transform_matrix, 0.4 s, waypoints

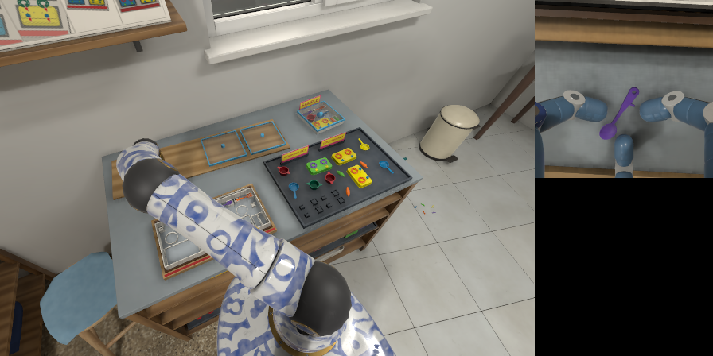R 609 209 4, 0 1 -100, 48 88 1, 33, tips 0 -25 133, 21 12 133, -21 12 133. Base. Camera 7 118 782, 55 -27 -79, -44 -90 0
matrix: -0.877 0.481 -0.005 0.609 0.481 0.877 0.013 0.209 0.010 0.009 -1.000 0.004; gripper: 0.033; thumb: 0.000 -0.025 0.133; index: 0.021 0.012 0.133; middle: -0.021 0.012 0.133
base: 0.000 0.000 0.000

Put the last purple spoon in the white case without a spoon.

matrix: -0.877 0.481 -0.003 0.609 0.481 0.877 0.014 0.210 0.010 0.010 -1.000 -0.002; thumb: 0.000 -0.024 0.133
